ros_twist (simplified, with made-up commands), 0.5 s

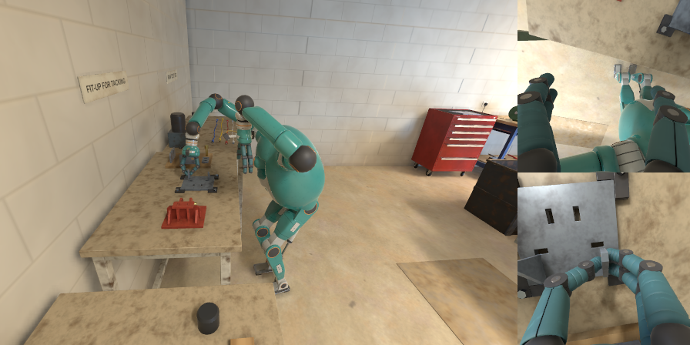R 543 -16 47, 15 22 -96, 96 -27 9, 1, tips 0 -9 144, 12 10 146, -12 10 146. L 335 307 224, 0 0 -100, 0 -100 0, 126, tips 0 75 145, 12 -74 147, -12 -74 147. Base. Camera 577 1198 619, -30 -85 -43, -95 31 5

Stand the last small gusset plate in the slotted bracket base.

right_twist: {linear: {x: 0.000, y: 0.000, z: -0.022}, angular: {x: 0.00, y: 0.00, z: 0.00}}
right_gripper: {position: 0.000}
right_thumb: {thumb_x: 0.000, thumb_y: 0.000, thumb_z: 0.000}
right_index: {index_x: 0.000, index_y: -0.001, index_z: -0.002}
right_middle: {middle_x: 0.000, middle_y: 0.000, middle_z: 0.000}
left_twist: {linear: {x: 0.000, y: 0.000, z: 0.000}, angular: {x: 0.00, y: 0.00, z: 0.00}}
left_gripper: {position: 0.126}
left_thumb: {thumb_x: 0.000, thumb_y: 0.000, thumb_z: 0.000}
left_index: {index_x: 0.000, index_y: 0.000, index_z: 0.000}
left_middle: {middle_x: 0.000, middle_y: 0.000, middle_z: 0.000}
cmd_vel: {linear: {x: 0.000, y: 0.000}, angular: {z: 0.000}}
